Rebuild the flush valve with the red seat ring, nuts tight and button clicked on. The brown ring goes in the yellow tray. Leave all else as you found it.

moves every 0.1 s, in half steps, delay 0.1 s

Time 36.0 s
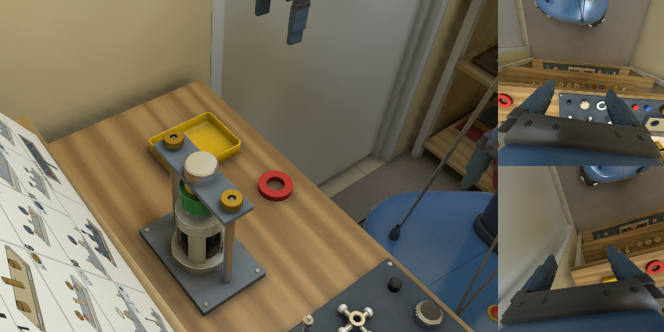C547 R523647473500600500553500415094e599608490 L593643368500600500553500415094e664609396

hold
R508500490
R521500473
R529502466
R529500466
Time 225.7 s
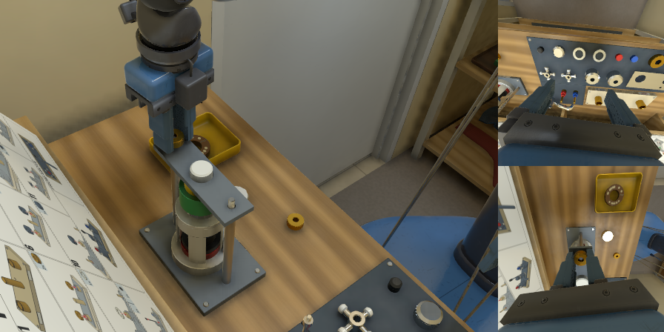C547 R484630380500600500576500565023e548575427 L584633327477596485553500415094e657612375

R500500500500610500500
R500500500500608500500
R500500500500608500500
R500500500500610500500
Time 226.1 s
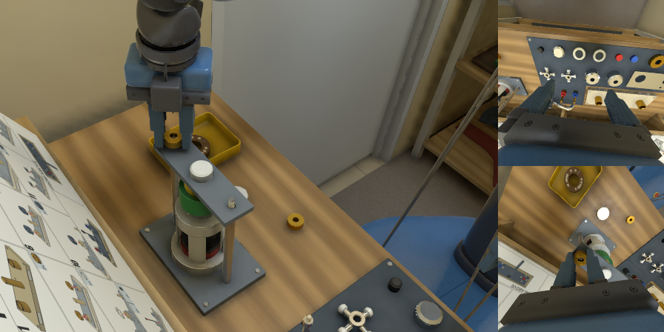C547 R484630380500600500599500487023e548575427 L584633327477596485553500415094e657612375

R500500500500608500500
R500500500500608500500
R500500500500610500500
R500500500500610500500
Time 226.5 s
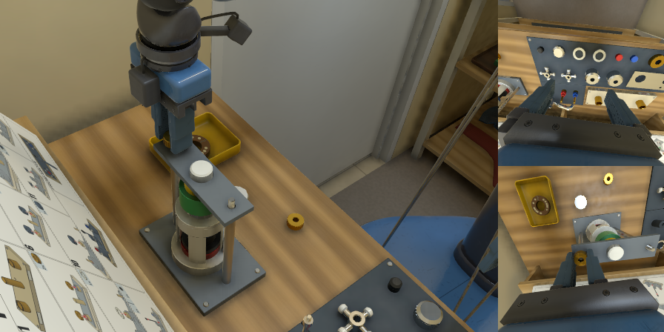C547 R484630380500600500557500418023e548575428 L584633327477596485553500415094e657612375

R500500500500608500500
R500500500500608500500
R500500500500610500500
R500500500500610500500
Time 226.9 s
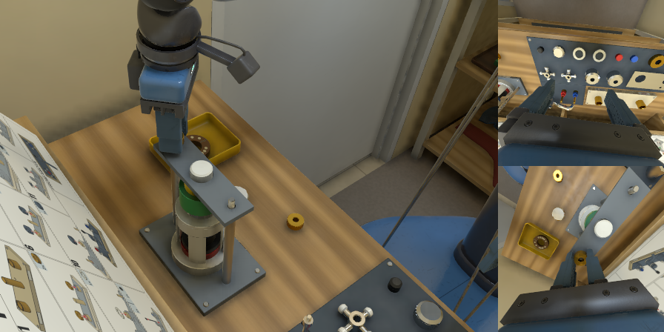C547 R484630380500600500477500403023e548575428 L584633327477596485553500415094e657612375

R500500500500608500500
R500500500500608500500
R500500500500608500500
R500500500500610500500
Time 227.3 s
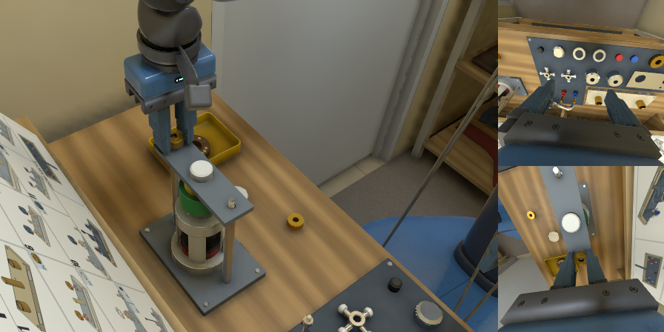C547 R484630380500600500412500452023e548575428 L584633327477596485553500415094e657612375

R500500500500610500500
R500498500500608500500
R500498500500608500500
R500498500500602500510
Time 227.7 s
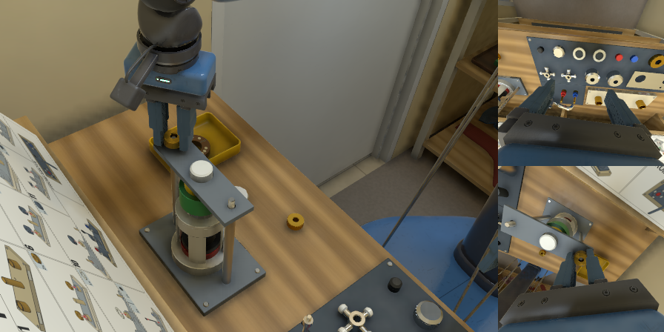C547 R484630380500600500406500533023e548575428 L584633327477596485553500415094e657612375

R500498500500562500500
R500498500500520500500
R500498500500504500500
hold
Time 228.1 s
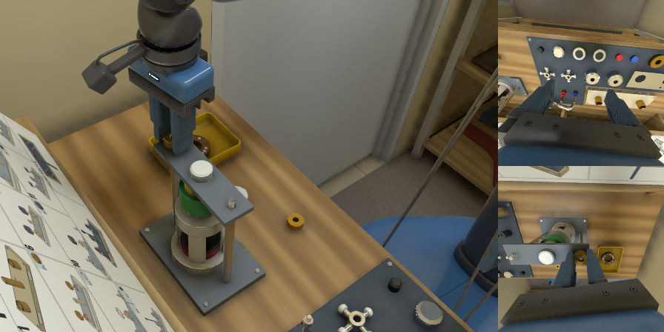C547 R484630380500600500425500566028e548575428 L584633327477596485553500415094e657612375

hold
R503502501500492500500
R503502501500452500500
R500502500500412500500
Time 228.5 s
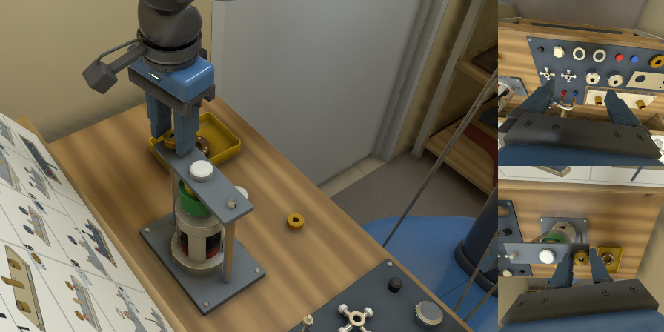C547 R484629380500600500420500560033e548575428 L584633327477596485553500415094e657612375

R500500500500396500500
R500500500500392500500
R500502500500390500500
R500500500500392500500
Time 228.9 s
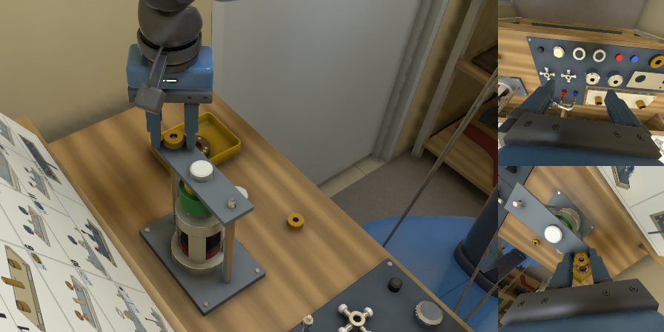C547 R484630380500600500401500485033e549575428 L584633327477596485553500415094e657612375

R501500502500392500500
R501500502500390500500
R500500500500392500500
R500500500500392500500
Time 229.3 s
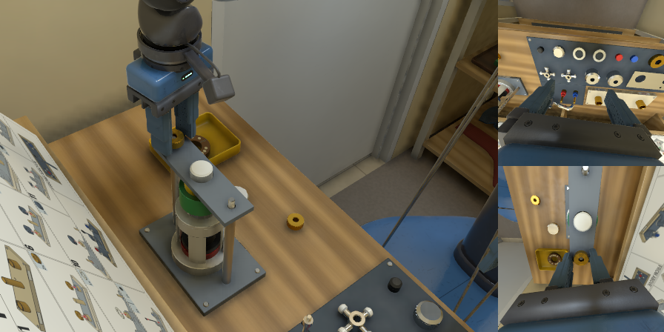C547 R484630380500600500445500416033e549575428 L584633327477596485553500415094e657612375

R500500500500390500500
R500502500500392500500
R500500500500392500500
R501500502500392500500
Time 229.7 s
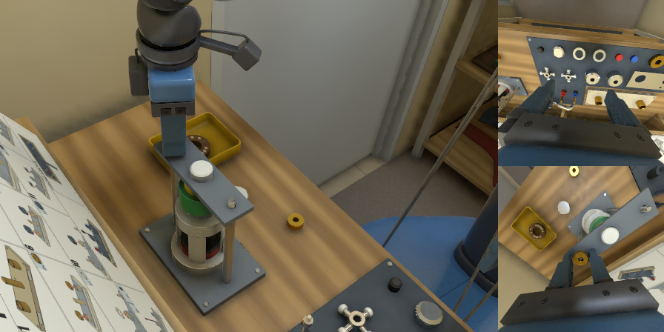C547 R484630380500600499525499403033e548575428 L584633327477596485553500415094e657612375

R501500502501392502500
R500502500501390502500
R502500499500390500500
R502500499500392500500
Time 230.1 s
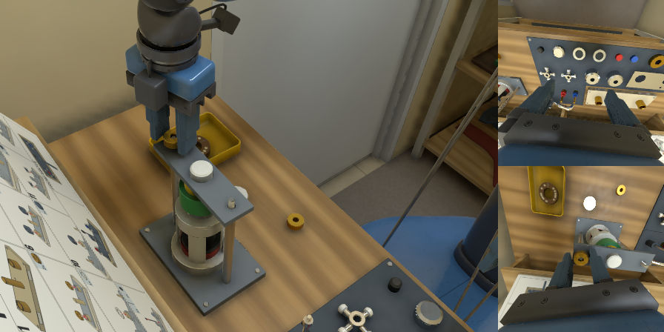C547 R484630380500600500589500454033e548575428 L584633327477596485553500415094e657612375

R500502500500392500500
R500500500500392500500
R500500500500392500500
R501500502500392500500
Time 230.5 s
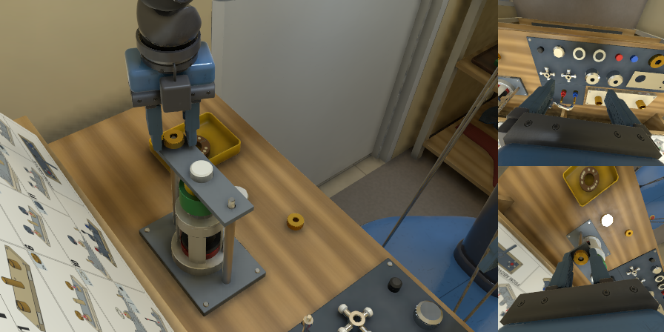C547 R484629380500600500594500535033e548575428 L584633327477596485553500415094e657612375

R501500502500390500500
R500502500501390502500
R500502500501392502500
R500500500500392500500
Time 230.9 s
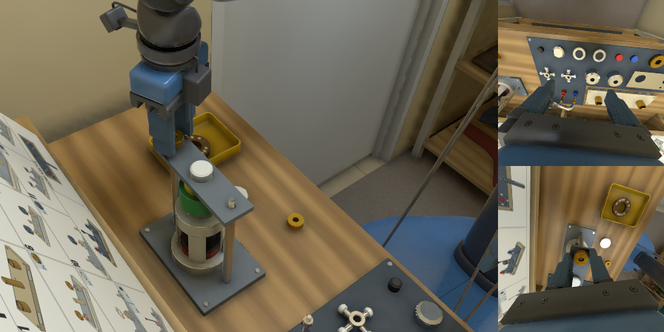C547 R484630380500600500536500593033e548575427 L584633327477596485553500415094e657612375

R500500500500392500500
R500500500500398500500
R501500502500436500500
hold
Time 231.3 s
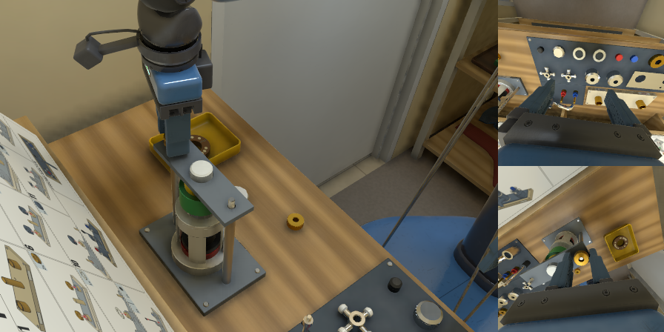C547 R484630380500600500462500592033e548575427 L584633327477596485553500415094e657612375

hold
R500500500500500500481
hold
hold
hold
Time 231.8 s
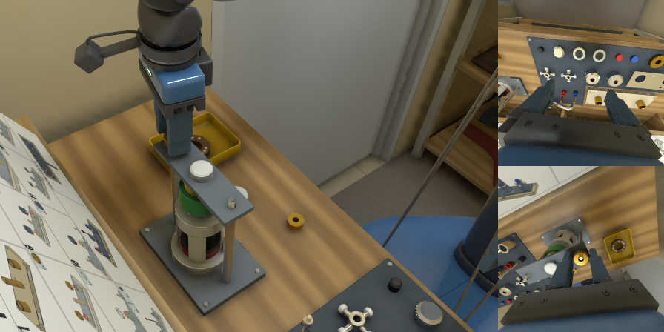C547 R484629380500600500458500591028e548575427 L584633327477596485553500415094e657612375

hold
hold
R500502500500548500500
R500502500500594500500
R500500500500606500500
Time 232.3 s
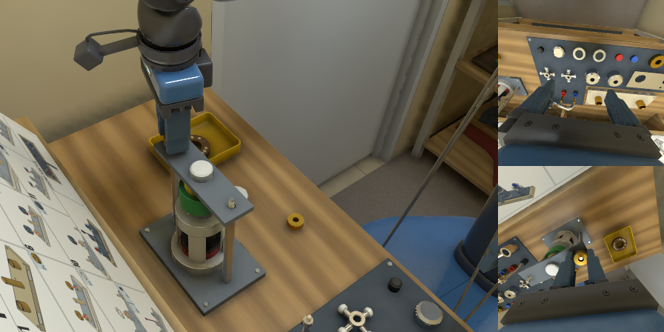C547 R484629380500600500472500596025e548575427 L584633327477596485553500415094e657612375

R500500500500602500500
R500500500500578500500
R500500500500552500500
R500500500500538500500
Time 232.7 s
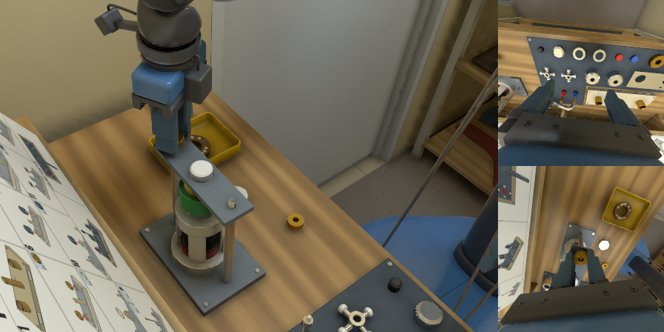C547 R484629380500600500543500590025e548575427 L584633327477596485553500415094e657612375

R500500500500536500500
R500500500500536500500
R500500500500540500500
R500500500500566500500
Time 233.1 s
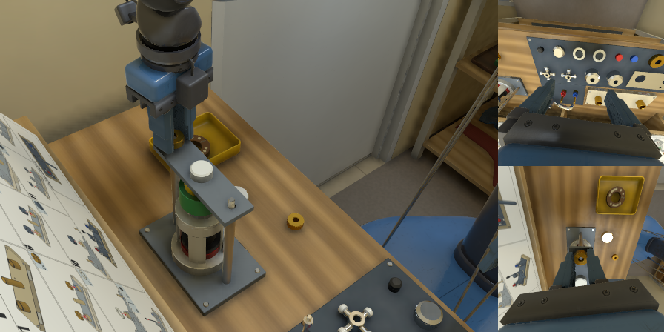C547 R484630380500600500567500574025e548575427 L584633327477596485553500415094e657612375

R500500500500590500500
R500500500500576500500
R500500500500550500500
R500500500500538500500
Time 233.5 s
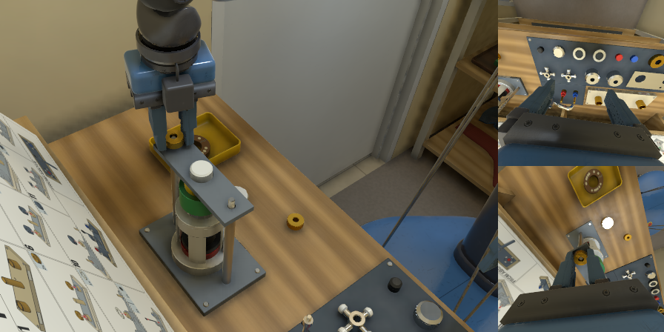C547 R484630380500600500596500528025e548575427 L584633327477596485553500415094e657612375

R500500500500536500500
R500500500500536500500
R500500500500540500500
R500500500500566500500
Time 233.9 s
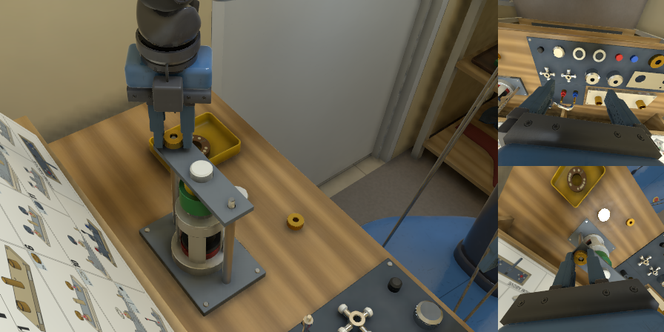C547 R484630380500600500600500499025e548575427 L584633327477596485553500415094e657612375

R500500500500594500500
R500500500500606500500
R500500500500604500500
R500500500500578500500
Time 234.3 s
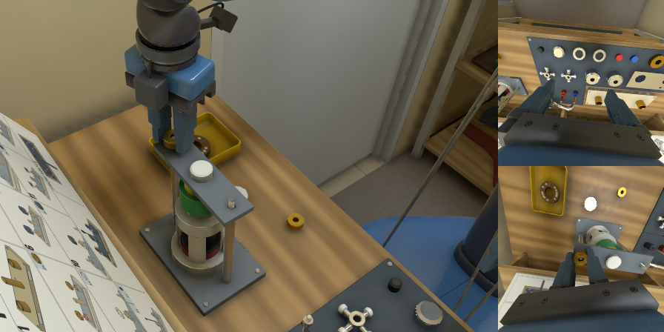C547 R484630380500600500580500439024e548575427 L584633327477596485553500415094e657612375

R500500500500496500500
hold
hold
hold
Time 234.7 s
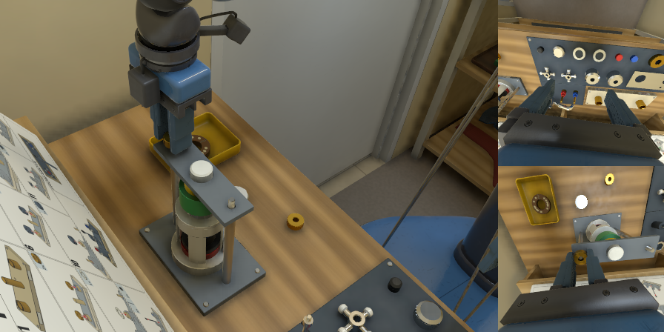C547 R484630380500600500567500426023e548574427 L584633327477596485553500415094e657612375

hold
R501500502500498500517
hold
hold
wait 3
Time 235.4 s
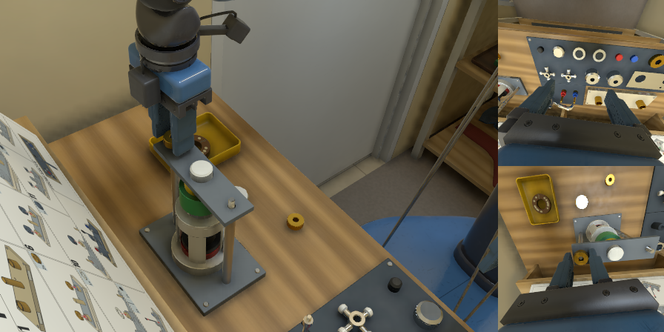C547 R484629380500600500568500427039e548575427 L584633327477596485553500415094e657612375

hold
hold
R500480500
R504460500
R522458501501496502500
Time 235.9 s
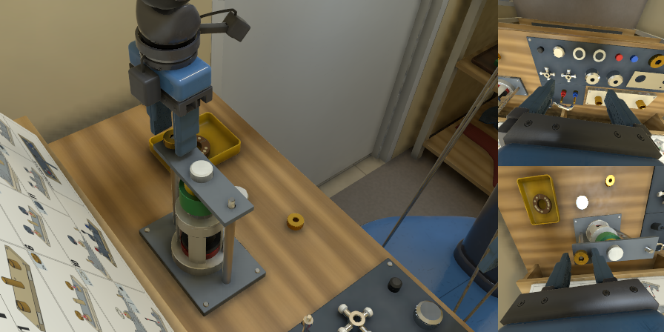C547 R484628380500600500568500427040e548575427 L583633327477596485553500415094e657612375

R542470503500490500504
R566492504500484500500
R588518505500480500500
R593540507502478499500
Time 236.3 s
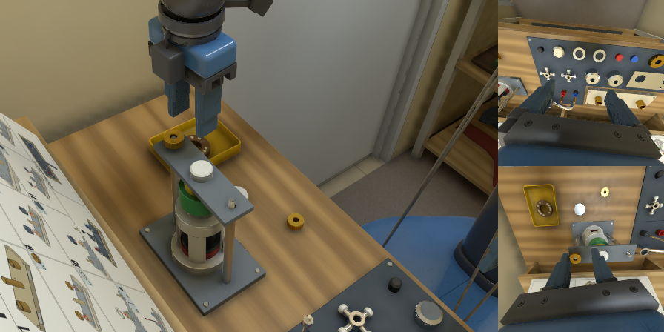C547 R493621380500600500573500432040e554581429 L583633327477596485553500415094e657612375

R590554506502476499500
R584564507500476500500
R577572507499476498500
R568580503499476498500
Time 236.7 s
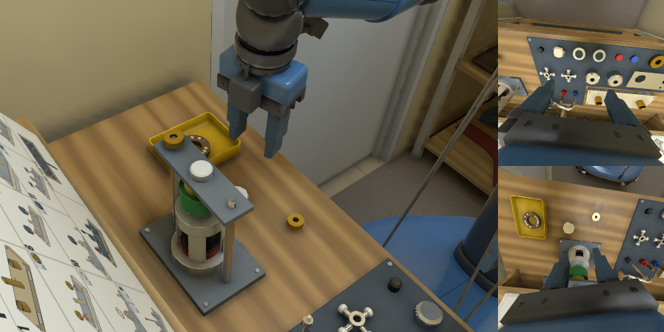C547 R513632382499600500584501446044e569595435 L584633327477596485553500415094e657612375

R560586503500478500500
R549592503500478500500
R537594503500478500500
R523584503500482500500
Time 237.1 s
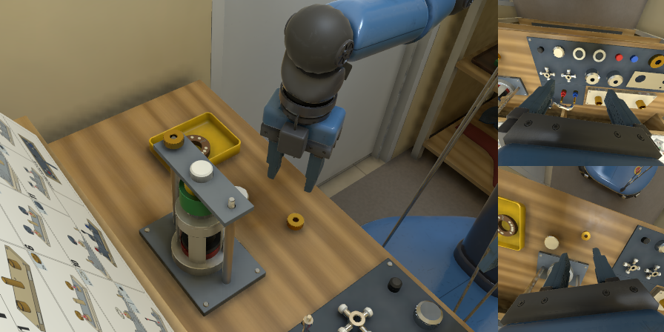C547 R526651382500600500592500462044e580602441 L584633327477596485553500415094e657612375

R512568500500486500500
R504546500
R500528500
R500512500
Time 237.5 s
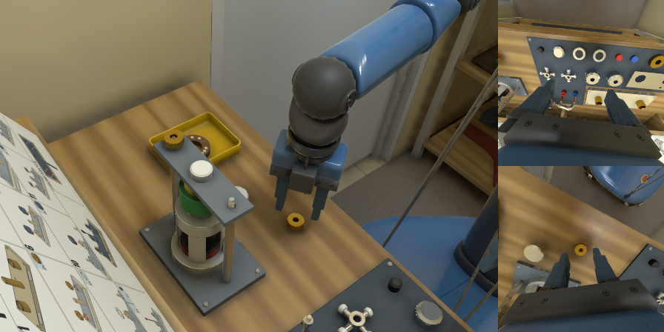C547 R530666383500600500596500472044e582604443 L584633327477596485553500415094e657612375

hold
hold
hold
R501514502
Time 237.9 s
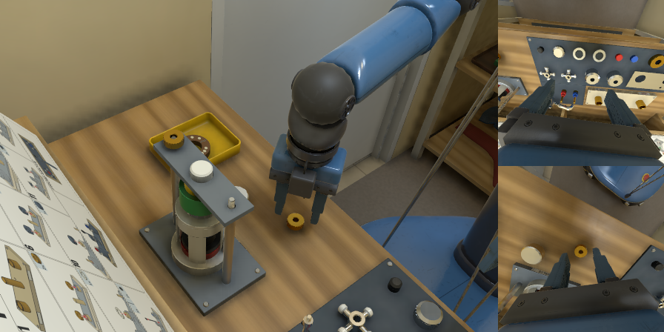C547 R530668383500600500596500472044e582604443 L584633327477596485553500415094e657612375

R501526502
R501526502
R500522500
R500520500
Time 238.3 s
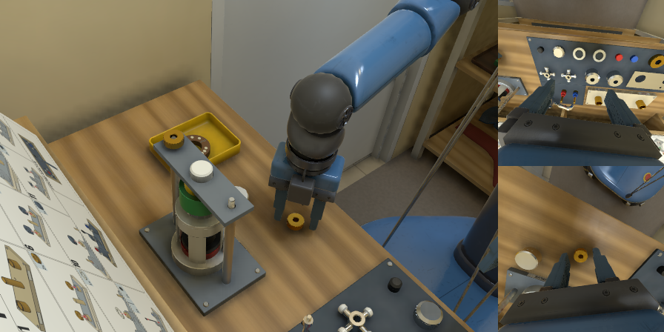C547 R530673383500600500596500472044e582604443 L584633327477596485553500415094e657612375

R500516500
R500510500
hold
hold
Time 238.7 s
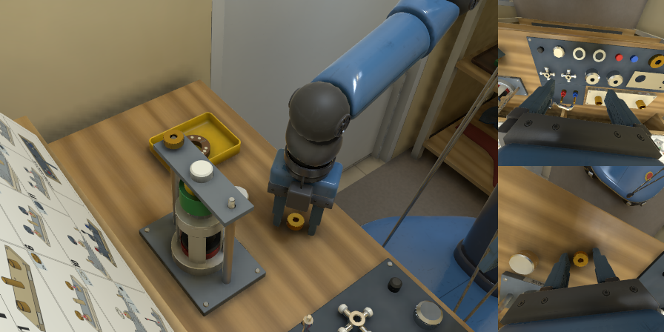C547 R530676383500600500596500471044e582603442 L584633327477596485553500415094e657612375

R500500500500500500470
hold
hold
hold
hold
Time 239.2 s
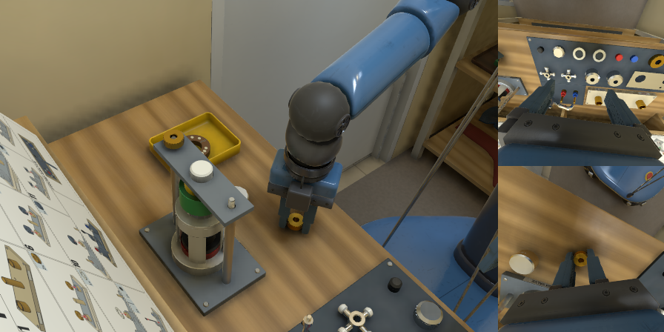C547 R530675383500600500596500471025e582603442 L584633327477596485553500415094e657612375

hold
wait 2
R501486502
R500466500500498500500
R496444498500492500500
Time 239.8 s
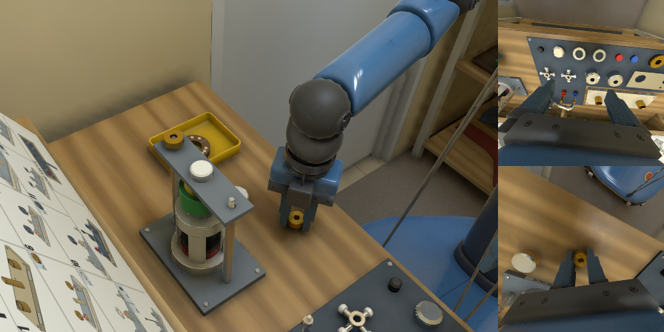C547 R530673383500600500596500472024e582604442 L584633327477596485553500415094e657612375

R493426492500484500500
R487414487500478500500
R480408479502474499500
R473410472502474499500
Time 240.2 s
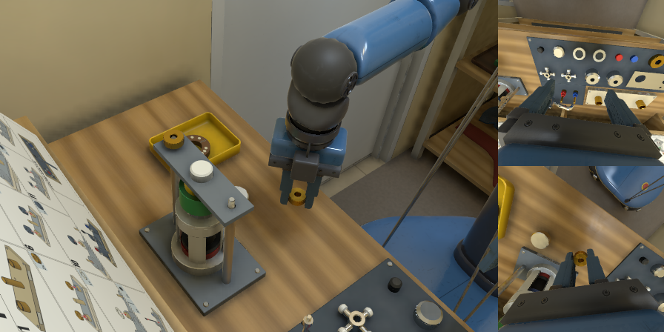C547 R527656381499600500599501485024e581603441 L584633327477596485553500415094e657612375

R468414466500474500500
R463418462500474500500
R460422457500474500500
R454428451500474500500
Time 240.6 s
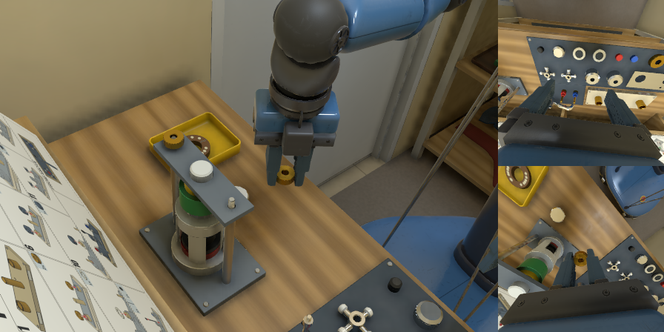C547 R520637373500600500600500505024e573596433 L584633327477596485553500415094e657612375

R449436447500474500500
R448450445500474500500
R451466446500478500500
R461492458498484501500
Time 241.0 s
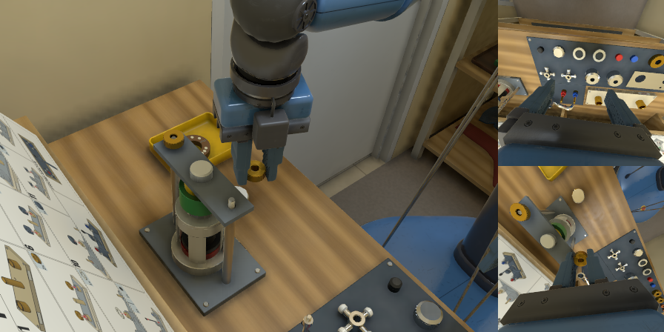C547 R508624361500600500597500525024e562582421 L584633327477596485553500415094e657612375

R473514472498490501500
R487524487
R498522497
R501522502
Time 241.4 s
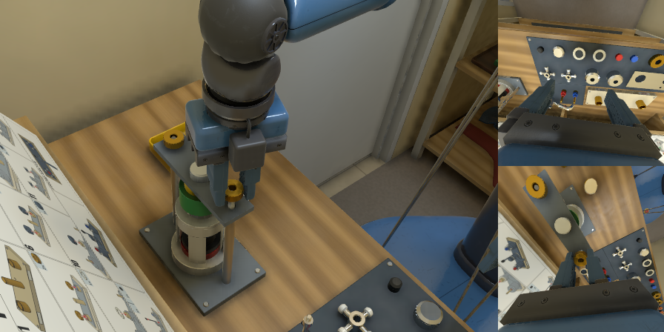C547 R503627355500600500595500531024e557571415 L584633327477596485553500415094e657612375

R500518500
R500510500
hold
hold
R501504502500544500500
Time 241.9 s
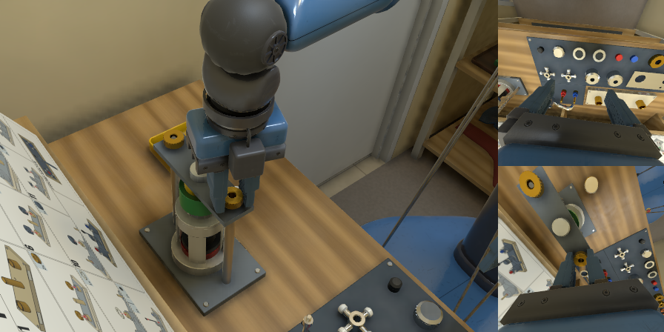C547 R503629355500600500595500531024e557572415 L584633327477596485553500415094e657612375

R501504502500588500500
R501504502500602500500
R500504500500604500500
R500504500500604500500
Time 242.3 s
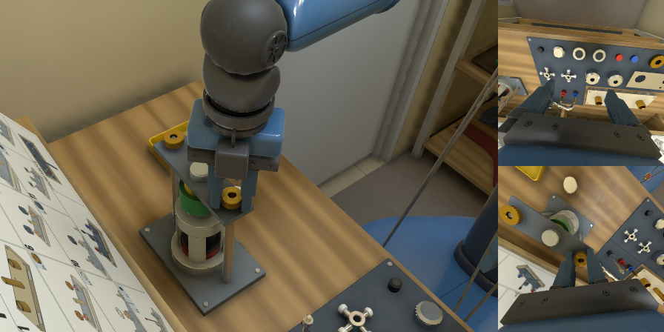C547 R503629355500600500598500480024e557572415 L584633327477596485553500415094e657612375

R500504500500604500500
R500504500500604500500
R501504502500604500500
R501504502500604500500
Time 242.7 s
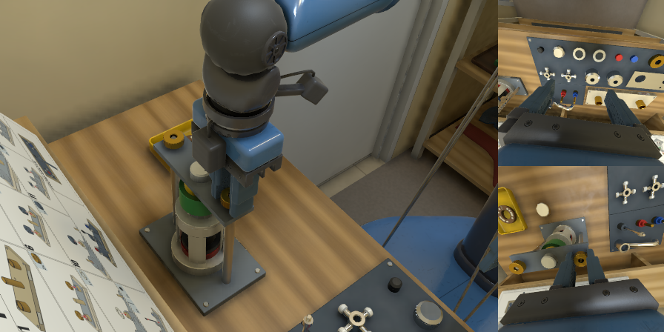C547 R503629355500600500554500416024e557572415 L584633327477596485553500415094e657612375

R501504502500604500500
R501502502500604500500
R500502500500604500500
R501502502500604500500
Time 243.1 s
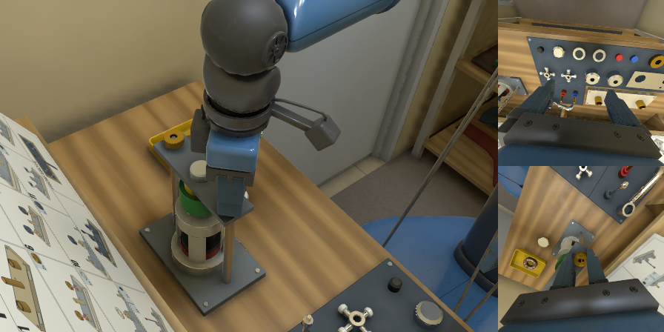C547 R503629355500600500478500402024e557572415 L584633327477596485553500415094e657612375

R501502502500604500500
R501502502500604500500
R501502502500604500500
R501502502500604500500
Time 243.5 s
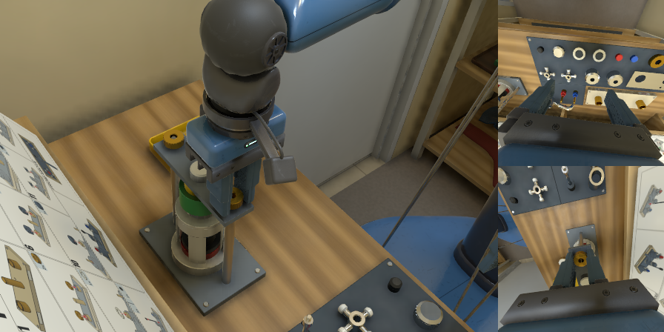C547 R503629355500600500415500448024e557572415 L584633327477596485553500415094e657612375

R501502502500604500500
R501502502500602500500
R501502502500596500510
R501502502500560500509
